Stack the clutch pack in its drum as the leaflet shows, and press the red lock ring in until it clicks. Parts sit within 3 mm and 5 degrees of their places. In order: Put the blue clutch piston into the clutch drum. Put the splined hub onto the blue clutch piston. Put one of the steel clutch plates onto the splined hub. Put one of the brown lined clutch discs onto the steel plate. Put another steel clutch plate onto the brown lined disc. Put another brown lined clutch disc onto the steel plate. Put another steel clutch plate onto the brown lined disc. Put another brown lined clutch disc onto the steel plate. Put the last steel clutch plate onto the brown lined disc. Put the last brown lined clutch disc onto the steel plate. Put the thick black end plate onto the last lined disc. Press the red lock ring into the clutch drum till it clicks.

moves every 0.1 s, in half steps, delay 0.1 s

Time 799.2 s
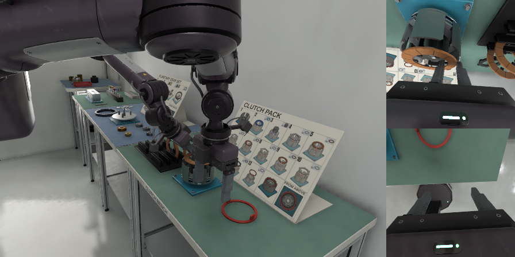C520 R515588382500600500557500418088e498495314 L506602463555575536446499584024e418508481

L498506501
hold
hold
hold
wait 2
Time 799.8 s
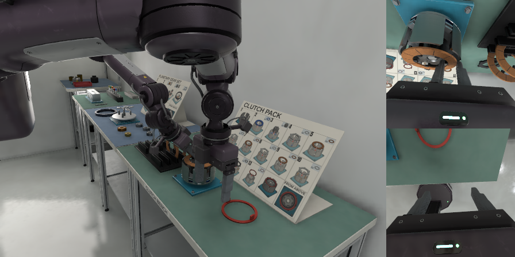C520 R515588382500600500557500418088e498495314 L506603463555575536446499584024e419509480

L496496501
hold
L496498501
hold
hold
L496498501500500500513
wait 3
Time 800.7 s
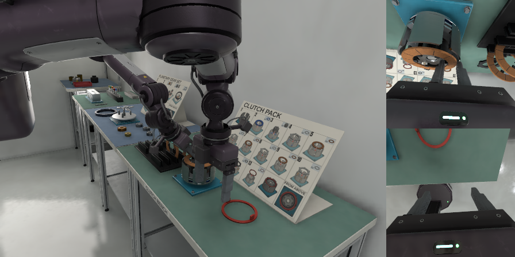C520 R515588382500600500557500418088e498495314 L506603463555575536446499584024e418509481

hold
hold
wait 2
L492490502494492495500
L488478508486482489503
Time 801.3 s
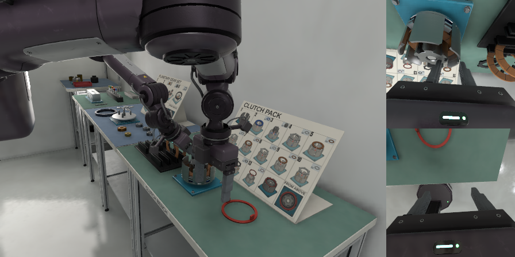C520 R515588382500600500557500418088e498495314 L506603463555575536445500583037e418509481

L479466519471468481503
L465456531459454475503
L453452545450442467503
L444452556445434462503e402512556
